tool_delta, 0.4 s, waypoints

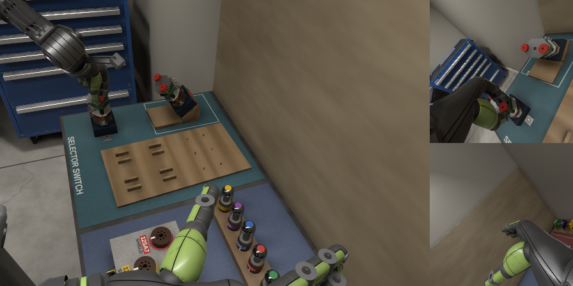R 65 248 162, 56 14 82, 83 -6 -55, 96, tips 15 -12 123, 21 106 124, 4 106 125, -13 107 122, -28 104 102. L -255 559 733, -1 100 0, -5 0 -100, 14, tips 15 -32 124, 24 -60 125, 7 -61 125, -10 -40 61, -21 -39 55. Base. Camera 684, 6 69 72, 100 -9 0

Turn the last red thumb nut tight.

R500499499 L498501500500500591486t502485494i499509497m499509497r500499497l500498497 B500500500
